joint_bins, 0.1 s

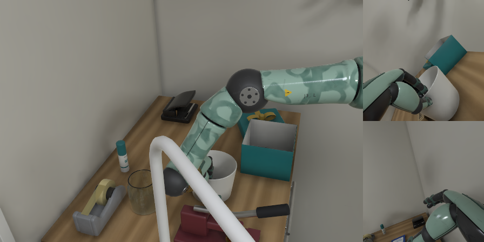R joints 145 75 53 120 -46 -27 40, 389 -108 1246, -3 88 -47, 99 10 13, 81, tips 13 -10 103, 18 89 104, 3 90 105. L joints 96 58 -18 62 -111 80 27, 321 397 909, 25 -26 -93, -65 67 -36, 0, tips 13 -35 103, 18 -46 105, 3 -47 104. Torso joints 777. Camera -242 699 1484, 77 -34 -53, -43 -90 -5

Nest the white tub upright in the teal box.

128 128 128 128 128 128 128 255 128 128 128 128 128 128 128 128 128 149 125 111 137 125 130 130 2 128 128 128 128 128 128 128 128 128 128
